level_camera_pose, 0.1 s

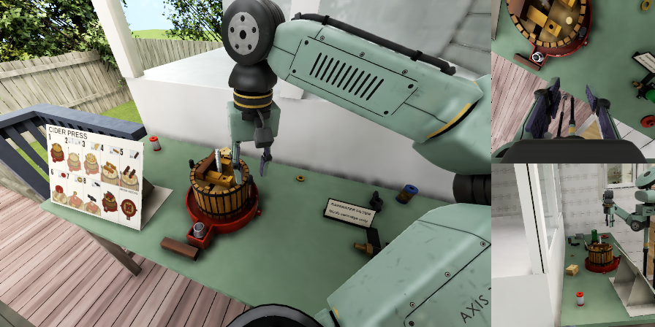R 11 264 294, 0 100 0, 98 0 20, 45. Base. Head 22 40. Camera 1349, 0 64 77, 100 0 0
R503566324500600500598500520045 B500500500 E500500

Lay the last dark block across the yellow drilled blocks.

R501568323500600500597500522045 E499500
